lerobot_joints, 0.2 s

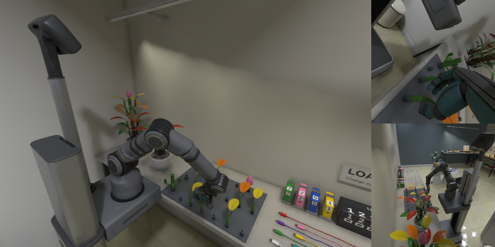R joints 83 45 24 102 14 65 -167, 284 -262 74, 29 0 -96, -2 100 0, 30, tips 13 18 105, 20 60 105, 5 61 105. Torso joints 581. Base. Camera -283 -624 715, 74 59 -34, 62 -78 -2
{"j1.pos": 83.2, "j2.pos": 44.9, "j3.pos": 23.8, "j4.pos": 101.5, "j5.pos": 13.6, "j6.pos": 64.9, "j7.pos": -167.2, "grip.pos": 37, "thumb_x.pos": 12.9, "thumb_y.pos": 17.9, "thumb_z.pos": 104.5, "index_x.pos": 20.0, "index_y.pos": 60.3, "index_z.pos": 105.5, "middle_x.pos": 5.2, "middle_y.pos": 60.8, "middle_z.pos": 105.3, "t1.pos": 581.0, "forward.pos": 0.0, "left.pos": 0.0, "turn_left.pos": 0.0}

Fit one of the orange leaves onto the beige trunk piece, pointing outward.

{"j1.pos": 83.2, "j2.pos": 45.2, "j3.pos": 23.8, "j4.pos": 101.7, "j5.pos": 13.7, "j6.pos": 64.4, "j7.pos": -167.2, "grip.pos": 36, "thumb_x.pos": 13.0, "thumb_y.pos": 19.2, "thumb_z.pos": 104.6, "index_x.pos": 20.0, "index_y.pos": 58.9, "index_z.pos": 105.5, "middle_x.pos": 5.2, "middle_y.pos": 59.4, "middle_z.pos": 105.3, "t1.pos": 581.0, "forward.pos": 0.0, "left.pos": 0.0, "turn_left.pos": 0.0}
